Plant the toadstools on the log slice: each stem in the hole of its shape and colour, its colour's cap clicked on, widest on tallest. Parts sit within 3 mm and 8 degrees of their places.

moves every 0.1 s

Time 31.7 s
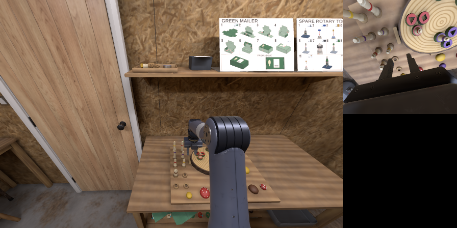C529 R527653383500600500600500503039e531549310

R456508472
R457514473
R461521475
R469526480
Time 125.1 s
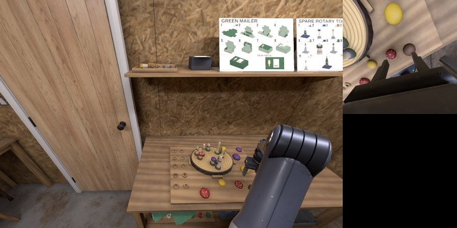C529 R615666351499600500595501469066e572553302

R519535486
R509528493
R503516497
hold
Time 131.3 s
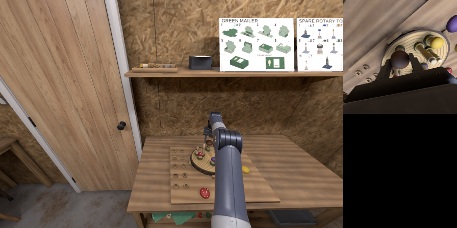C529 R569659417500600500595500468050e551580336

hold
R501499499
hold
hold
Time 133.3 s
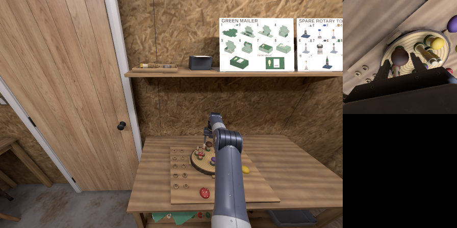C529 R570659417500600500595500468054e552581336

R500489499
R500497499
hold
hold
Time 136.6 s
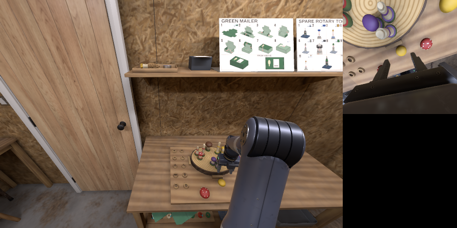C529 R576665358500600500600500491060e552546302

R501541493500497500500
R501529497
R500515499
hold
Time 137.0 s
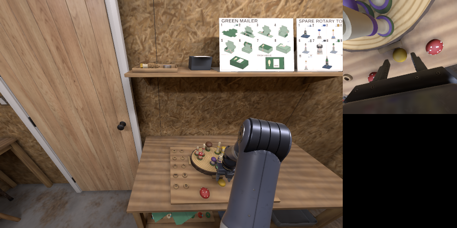C529 R576679356500600500600500494060e556552309

hold
hold
R500500499
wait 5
R500500500
hold
R500500500
hold
hold
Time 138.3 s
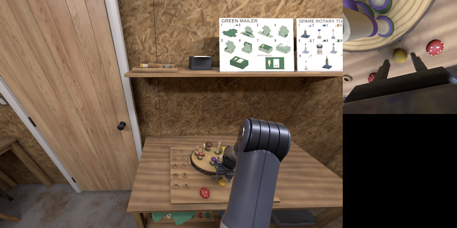C529 R576679356500600500600500494060e556552309

R500508499
R500515499
R500516499
R500512500
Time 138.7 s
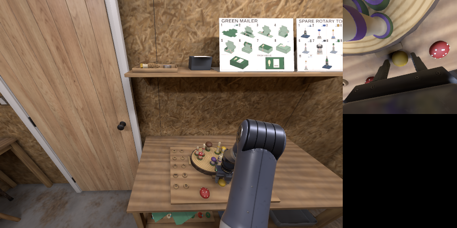C529 R576685356500600500600500494060e557554312

R500507500
hold
hold
R500499499500500500460
R500499499500500500460
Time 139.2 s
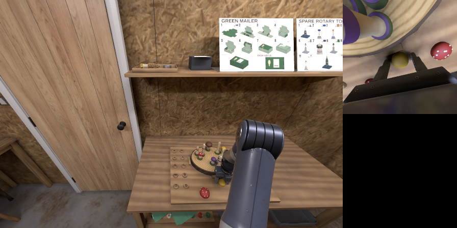C529 R576686356500600500600500494060e558556314

R500499499500500500460
R500500499500500500460
R500500499500500500490
R500500499500500500490
R500500499500500500490
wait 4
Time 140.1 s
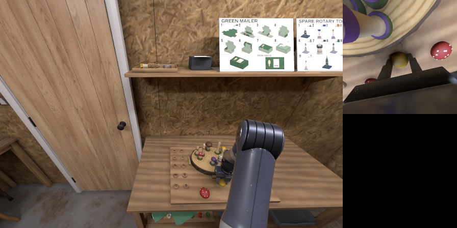C529 R576686356500600500600500494044e558556314

R500487500
R500472500
R501458503
R502451506
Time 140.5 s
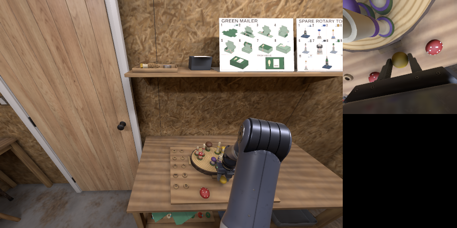C529 R576675356500600500600500494044e555550307

R504449511
R506451517
R509455524
R511460531
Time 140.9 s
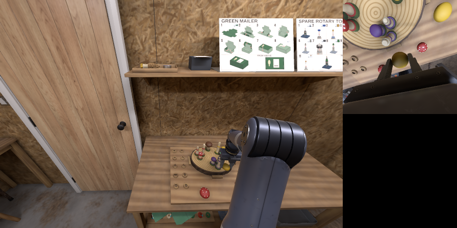C529 R579653364500600500600500494044e552545301

R513468538
R514477544
R515489547
R516499548
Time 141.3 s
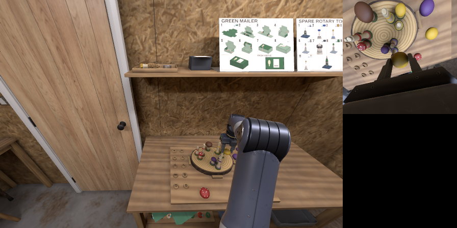C529 R585643383500600499600500494044e555552311

R516512545
R514522540
R509527526501499500500
R504525511
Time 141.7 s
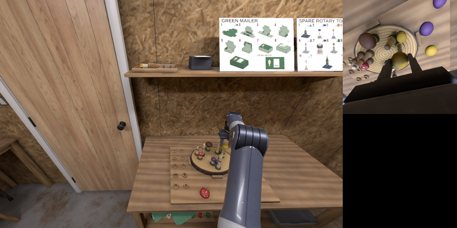C529 R591652399499600499600500494044e560568324

R502514502
R501505500
hold
hold
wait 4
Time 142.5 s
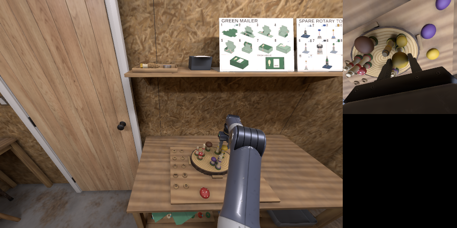C529 R591656401500600500600500495044e561570326

R499498498
hold
R500499499
hold
hold
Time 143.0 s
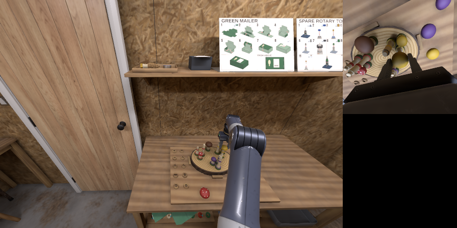C529 R591655400500600499600500495044e561569326

R500502499
R500505499
R500506499
R500506499
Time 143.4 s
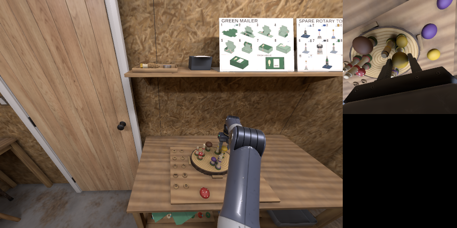C529 R591658400500600499600500495044e561570326

R499507499
R499506499
R500504499
R500502499
hold
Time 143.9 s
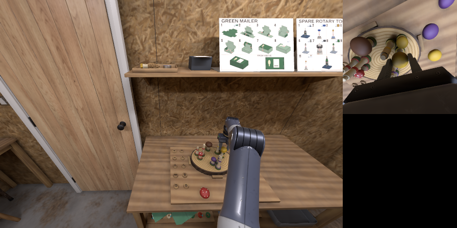C529 R591660401500600500600500494044e561571327

hold
R500502499500500500510
R500502499500500500508
hold
hold
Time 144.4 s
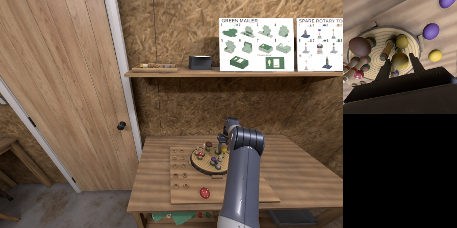C529 R591660400500600499600500495052e561571327

R500492499
R500482498
R500480498500500500468
hold
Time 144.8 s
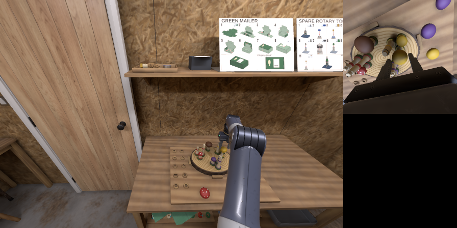C529 R591655400500600500600500495044e561569326

R500498499
hold
hold
hold
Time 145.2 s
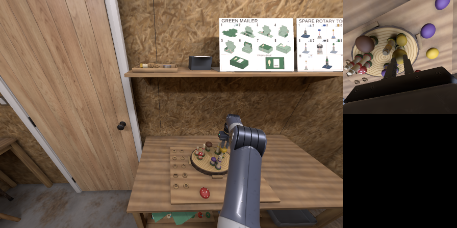C529 R591654400500600499600500495020e561569326

R500501499
R500506499
R500509499
R499512498
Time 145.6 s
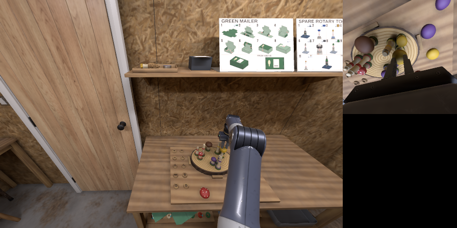C529 R591656401500600500600500495020e561569326

R499514498
R500514498
R500510498
R500504498
R500501499
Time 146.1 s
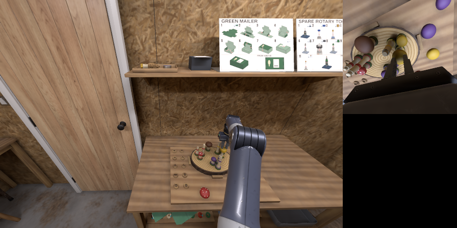C529 R591656401500600500600500495020e561569326

R500501499
hold
hold
R500489498
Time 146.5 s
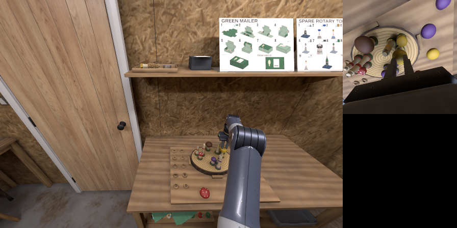C529 R591655400500600499600500495020e561569326

R500479495500500500540
R504481480
R508493463
R511505455
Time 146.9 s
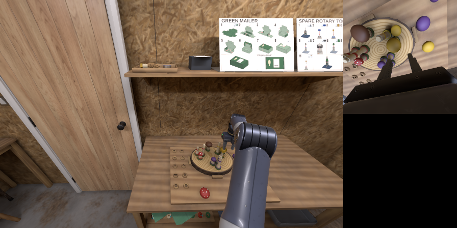C529 R593650390500600500600500495049e561562319

R511515454
R510522454
R510524456
R509526458
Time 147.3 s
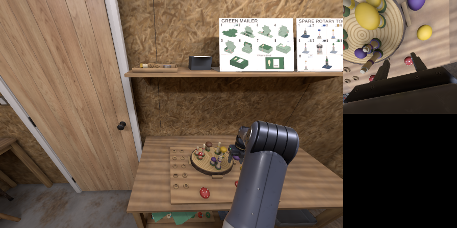C529 R598660370500600500600500495060e562554310

R509528460
R509532461
R508534466500501500500
R505531476
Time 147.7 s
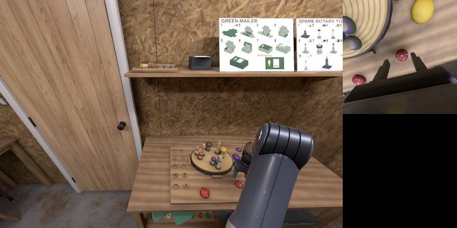C529 R602674355499600500600501494060e567554306

R502524488
R501512496
R500504498
hold
hold
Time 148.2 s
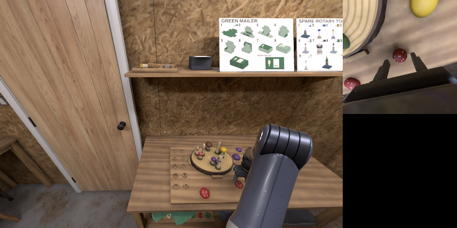C529 R602679353500600500600500494060e569556308

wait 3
R500500500
hold
hold
R500499500
hold
R499501500
R499508499
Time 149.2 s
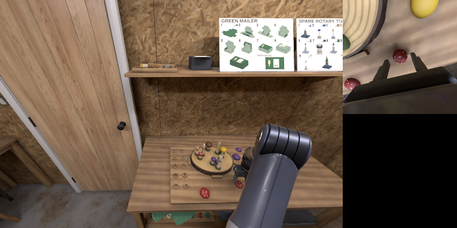C529 R602679353500600500600500494060e569556308

R499514498
R500515498
R500512499
R500507499
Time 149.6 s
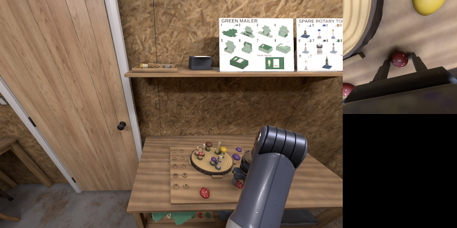C529 R602686353500600500600500494060e571559310

hold
hold
R499499500500500500460
R499499500500500500460
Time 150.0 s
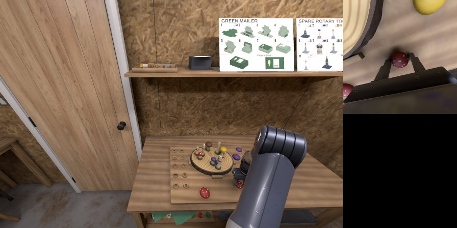C529 R602686353500600500600500494050e571560311

R500499499500500500460
R500500499500500500460
R500500499500500500490
R500500500500500500490
R500500500500500500490
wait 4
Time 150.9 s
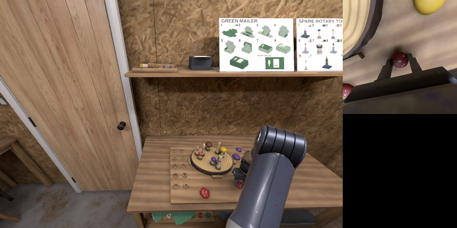C529 R602686353499600499600501494045e572560311

R499488500
R499474500500499500500
R496461502500495500500
R493454506500491500500
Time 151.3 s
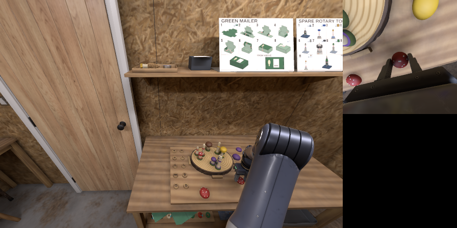C529 R601673354500600500600500499045e568554306

R488453510500489500500
R483454515500487500500
R478459519500486500500
R474464523500486500500
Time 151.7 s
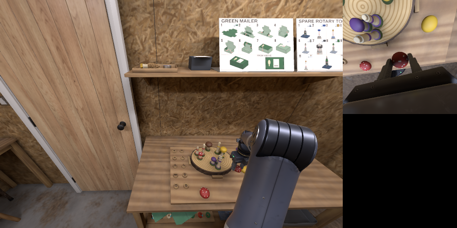C529 R593654361500600500598500519045e559547301

R471469526500486500500
R469473529500486500500
R467478530500486500500
R465483532500486501500
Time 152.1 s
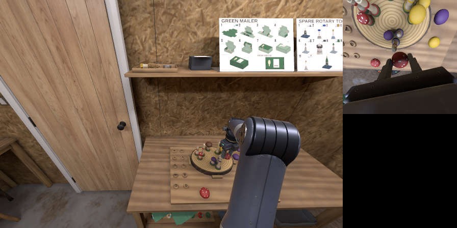C529 R579643375501600499592500539045e552546303

R464488533500486501500
R464492533500487500500
R464495533500487500500
R463499534501486500500
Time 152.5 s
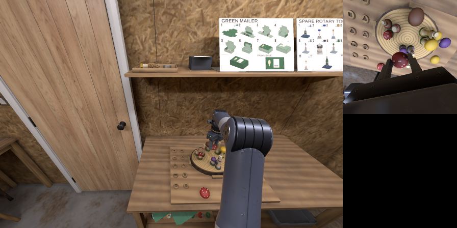C529 R562640390501600499582500558045e546551311

R464504533501486501500
R465509532500487501500
R470519529500490500500
R474527524501493500500
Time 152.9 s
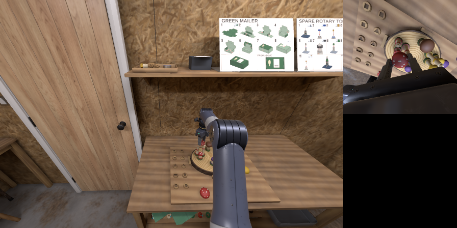C529 R548647403501600499570500571045e541559322

R485529513501496500500
R496524503
R501514499
R501503499
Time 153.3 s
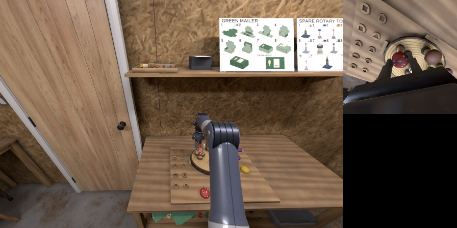C529 R545655406501600499569500573045e539565327

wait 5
R501499499
hold
R501499498
hold
hold
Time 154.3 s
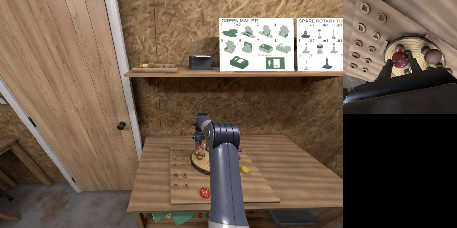C529 R546655405501600500569500573045e539564327

R500502500
R500505501
R500506500
R500506499
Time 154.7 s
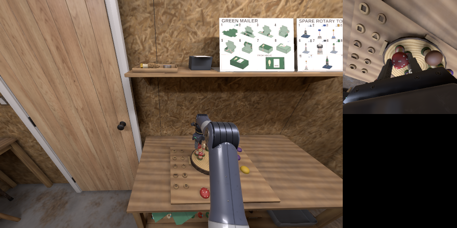C529 R545657406501600499569500573045e539565328

R500507499
R501507499
R501504499
hold
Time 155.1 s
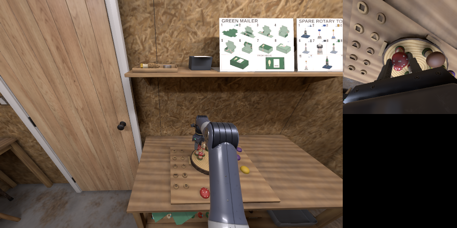C529 R546659406500600500569500573045e539566329

hold
R501502499500500500510
R501502499500500500508
hold
hold
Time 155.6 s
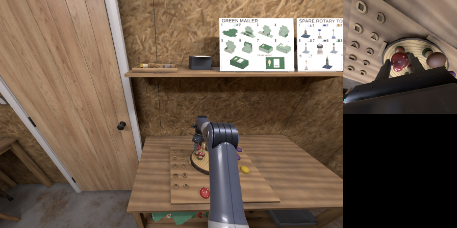C529 R546660406500600499569500573053e539567329

R500492499
R500482498
R501481498500500500468
R501490499
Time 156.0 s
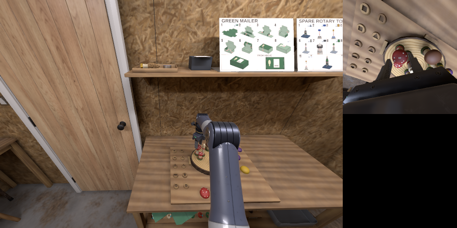C529 R546655406500600500569500573044e539565327

hold
R500499499
hold
hold
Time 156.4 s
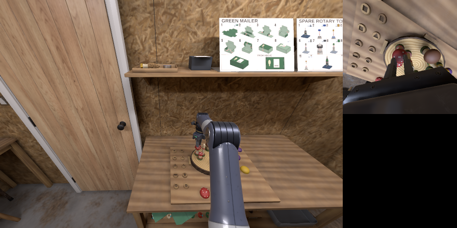C529 R546654406500600499569500573021e539564327

R500501499
R500506499
R500510499
R501512499
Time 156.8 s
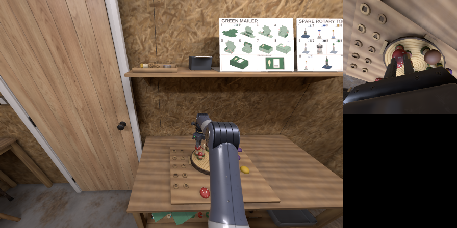C529 R546655406500600500569500573020e539565328

R501514498
R501514498
R501510498
R501504498
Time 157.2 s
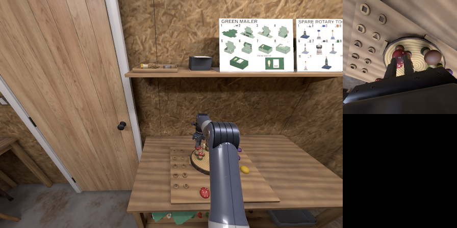C529 R546656407500600500569500573020e539565328

R501501498
hold
R500501499
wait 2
R501490499
